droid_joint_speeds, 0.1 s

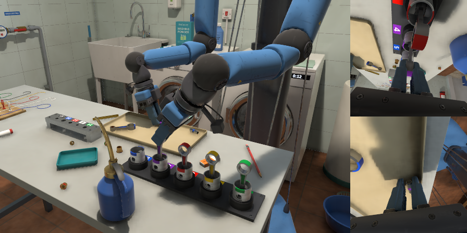R joints 15 -7 96 18 -99 -118, 361 -219 20, -9 34 -94, -97 -26 0, 16. L joints -9 23 72 33 -83 -73, 587 11 118, 9 -57 -82, 99 15 0, 14. Torso joints 791. Base. Camera 1036 437 441, -70 -59 -40, -64 77 0

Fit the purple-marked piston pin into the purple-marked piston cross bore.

[0.00, 0.02, -0.03, 0.00, 0.00, 0.00, 0.83, 0.00, 0.01, -0.11, 0.01, 0.08, -0.05, 1.00, -0.001, 0.000, 0.000, 0.00]
